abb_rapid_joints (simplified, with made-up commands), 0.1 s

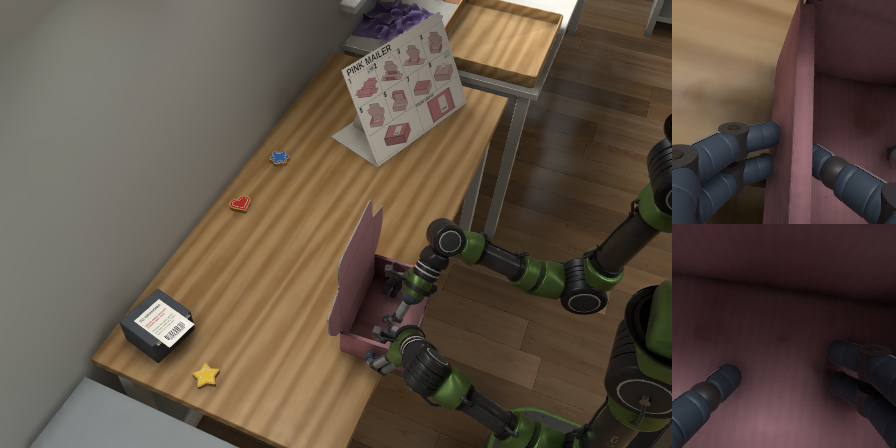R joints -15 8 107 37 -89 85, 565 -27 803, 48 8 -87, 28 -96 7, 56, tips 0 -37 146, 12 36 146, -12 36 146. L joints -2 -6 119 47 -75 88, 542 116 819, 59 -11 -80, 5 -98 18, 9, tips 0 16 142, 12 -10 142, -12 -12 142. Torso joints 516. Base. Camera 291 892 2156, 27 -61 -75, -91 -41 0
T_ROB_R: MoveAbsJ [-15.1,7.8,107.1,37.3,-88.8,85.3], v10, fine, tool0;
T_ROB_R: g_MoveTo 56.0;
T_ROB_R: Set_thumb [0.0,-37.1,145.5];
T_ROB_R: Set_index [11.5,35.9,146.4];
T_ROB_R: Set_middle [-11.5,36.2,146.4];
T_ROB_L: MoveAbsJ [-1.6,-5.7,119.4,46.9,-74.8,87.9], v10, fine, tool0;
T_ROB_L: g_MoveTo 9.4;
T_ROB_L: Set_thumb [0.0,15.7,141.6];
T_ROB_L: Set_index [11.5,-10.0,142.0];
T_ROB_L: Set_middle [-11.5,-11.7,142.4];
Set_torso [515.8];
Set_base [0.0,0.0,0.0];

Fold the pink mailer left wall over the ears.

T_ROB_R: MoveAbsJ [-14.4,7.5,105.7,38.4,-88.2,84.8], v100, fine, tool0;
T_ROB_R: g_MoveTo 61.9;
T_ROB_R: Set_thumb [0.0,-37.3,145.5];
T_ROB_R: Set_index [11.5,36.3,146.4];
T_ROB_R: Set_middle [-11.5,46.3,148.7];
T_ROB_L: MoveAbsJ [-3.5,-5.0,119.1,41.7,-75.5,89.3], v300, fine, tool0;
T_ROB_L: g_MoveTo 0.4;
T_ROB_L: Set_thumb [0.0,-3.2,133.6];
T_ROB_L: Set_index [11.5,-3.3,139.8];
T_ROB_L: Set_middle [-11.5,-2.2,139.4];
Set_torso [514.3];
